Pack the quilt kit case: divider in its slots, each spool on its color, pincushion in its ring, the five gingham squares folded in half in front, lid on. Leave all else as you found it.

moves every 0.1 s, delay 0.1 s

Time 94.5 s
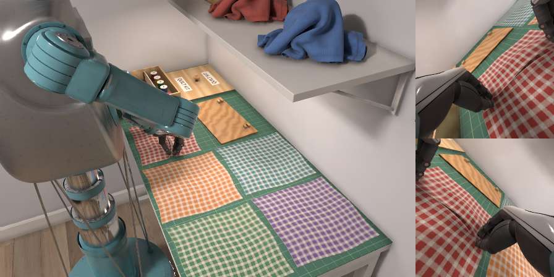C536 R460693496500600500593500535002t515533624i521551626m504548625e475617432 L442693543500600501407501464000t515463625i521451625m504452625e347634533

Rt501515496i499492497m500496498
Rt503527490i498484492m501491495 L499502501
Rt504533484i497479489m501488493
Rt504530485 Lt504467483
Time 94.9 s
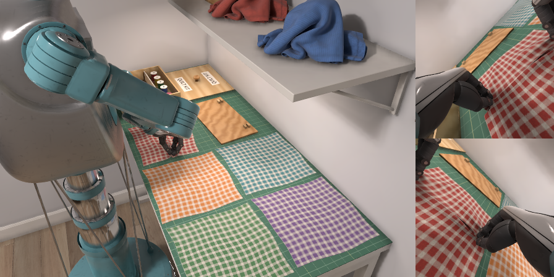C536 R459693496500600500593500536000t514539623i521547624m506545624e475617432 L442693543501600501407501464000t515460624i521452625m506455624e347634533

Rt505525487i498483491
R500501500
Rt506524488i497483491
R500501500
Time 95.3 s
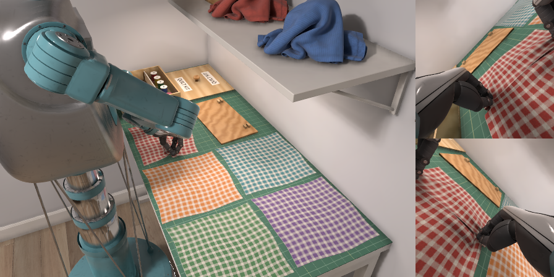C536 R459693496500600500593500535000t513544621i521545624m504545624e475617432 L442693543501600501407501464000t515460624i521452625m506455624e347634533

Rt506525488i497481490
hold
R500502500
Rt506525487
hold
R500501500
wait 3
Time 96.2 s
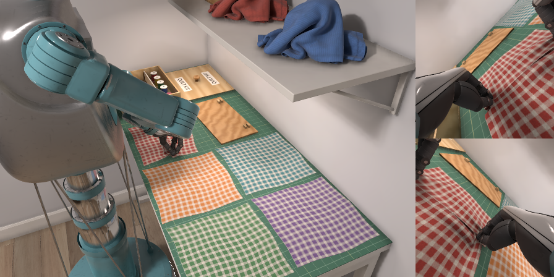C536 R459693496500600500593500535000t513544622i521544623m504545624e475617432 L442693543501600501407501464000t515460624i521452625m506455624e347634533

hold
R501498500 L499499500
R501494500 L499496500
R500491500 L499494500
R500491500 L500492500
R500491500 L500492500
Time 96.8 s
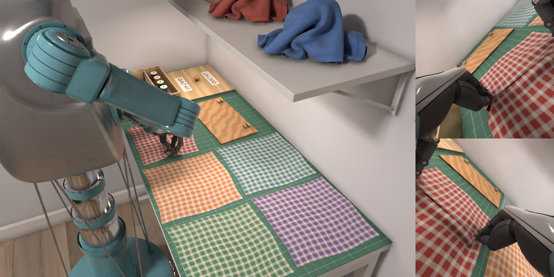C536 R459691496500600500593500535000t513544622i521544623m504545625e476616432 L442691543500600501407500464000t514458624i521453625m506455624e347634534

R500491500 L500492500t505470484
R500491500 L500492500
R501492500t505518492i498489494m500495496 L500492500
R501495500i498490494m500497496 L500495500
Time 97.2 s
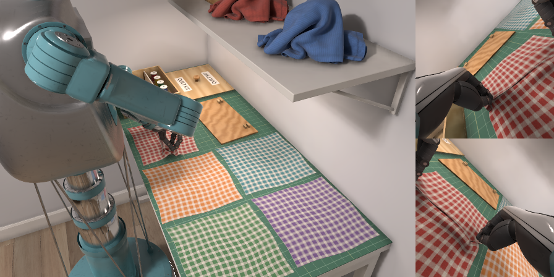C536 R459687496500600500593500535000t513544622i521544623m504545625e477615431 L442687543500600501407501464000t514457623i521453625m506455624e346633534

Ri498490494
Rt506521489i498486492m502494496
Rt504513494i499491496m501496498
Rt503505497i500496498m500498499
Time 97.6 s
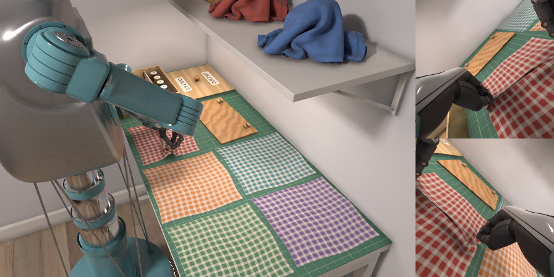C536 R460686496500600500593500535000t513547621i521546624m504548624e477615431 L442686543500600501407500464000t514457623i521453625m506455624e346633534

R499500500t501501498i499499499m499501500
R498500500t500488502i499512503m499510502
Rt499475503i500526503m499519502
R498501500500501500500t500471503i501528503m499522502
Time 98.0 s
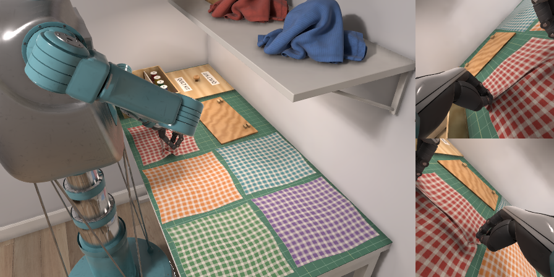C536 R459686496500600500593500535000t513542621i523551625m503554625e477615432 L442686543500600501407500464000t514457623i521453625m506455624e346633534

R498501500i500520501m501514500
R498501500t501490500i499510499m501511499
R498500500t501497500i498503499
R498500500500501500500t501500501
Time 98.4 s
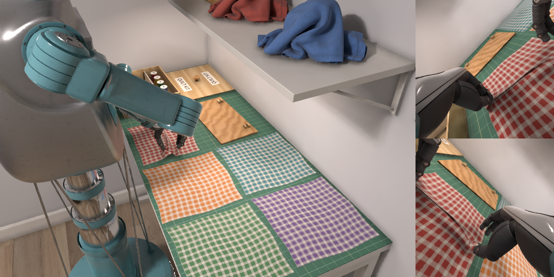C536 R458687496500600500594500535042t514517623i523576626m503573626e476615432 L442686543500600501407500464000t514457623i521453625m506455624e346633534

R498500500
R499501500
R498501500t501501500i499499499m501499500
hold
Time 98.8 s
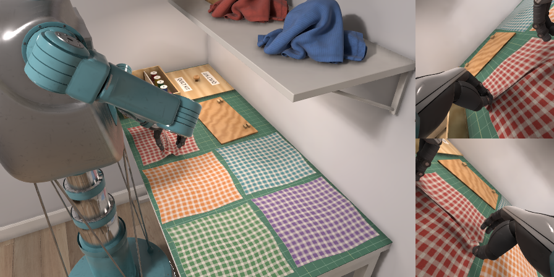C536 R458687496500600500594500534043t514518624i522576626m503576625e476616432 L442686543500600501407500464000t514457623i521453625m506455624e346633534

hold
R499500500500501500500
hold
R499501500
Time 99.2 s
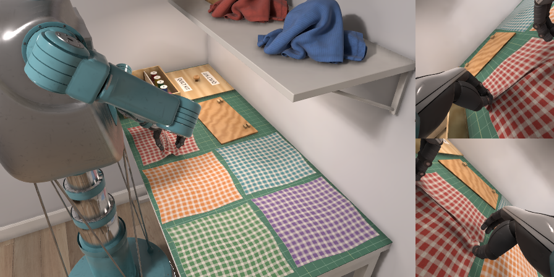C536 R457687496500600500594500533042t515518624i521575625m504575625e475616432 L442686543500600501407500464000t514457623i521453625m506455624e346633534

hold
hold
hold
R500503500
R500507500e499500503
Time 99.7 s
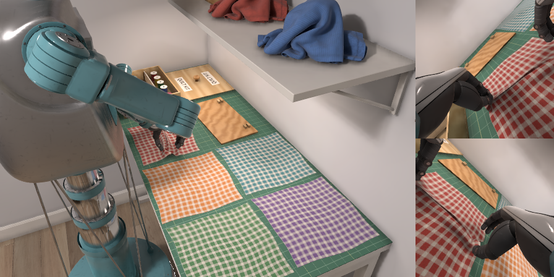C536 R457687496500600500594500533042t515518624i521575625m504575625e475616432 L442686543500600501407500464000t514457623i521453625m506455624e346633534

R500509500
R501508501
R500508500
R500508500
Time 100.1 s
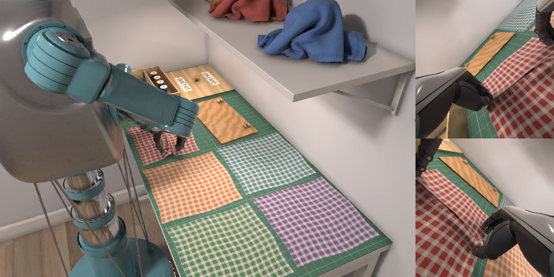C536 R457691496500600500594500533042t515518624i521575625m504575625e474617433 L442686543500600501407500464000t514457623i521453625m506455624e346634534

hold
hold
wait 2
R500501499
hold
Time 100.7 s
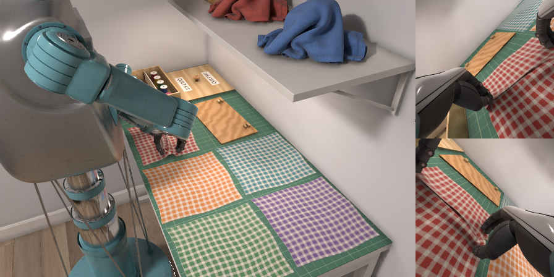C536 R457692496500600500594500533042t515518624i521575625m504575625e474618433 L442686543500600501407500464000t514457623i521453625m506455624e346634534

R500501500
R500501500
R500501500
R500501500
